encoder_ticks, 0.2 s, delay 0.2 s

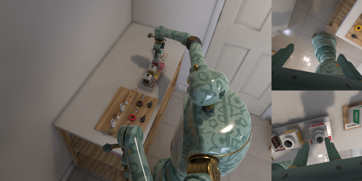R joints 57 91 -69 56 128 -89 5, 298 -741 160, 1 0 -100, -25 -97 -1, 39. L joints 143 52 -109 123 160 -112 103, 350 218 408, 0 0 -100, 0 -100 0, 110. Torso joints 344. Base. Camera 300 563 1292, 7 -63 -77, -99 -15 3
2695,3080,1267,2688,3499,1036,2102,39,3678,2645,812,3450,3869,773,3222,110,344,0,0,2048

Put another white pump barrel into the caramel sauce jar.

2694,3143,1308,2977,3452,1022,2351,39,3678,2645,812,3450,3869,773,3222,110,344,0,0,2048
